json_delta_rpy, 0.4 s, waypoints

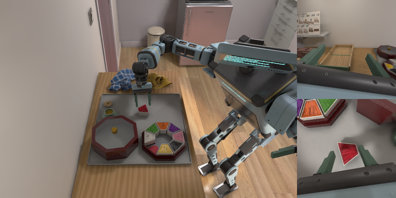R 555 -275 77, 14 44 -89, 95 -30 0, 64. L 430 453 388, 97 -25 -7, -26 -92 -30, 110. Base. Camera 954 577 970, -34 -66 -67, -89 45 0

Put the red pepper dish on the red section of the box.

{"right": {"position": {"x": 1.2, "y": -17.3, "z": -3.0}, "rotation": {"roll": 1.3, "pitch": -0.6, "yaw": 3.7}}, "left": {"position": {"x": 0.2, "y": 0.1, "z": -0.4}}, "base": {"forward": -0.2, "left": -0.1, "turn_left": 0.0}}
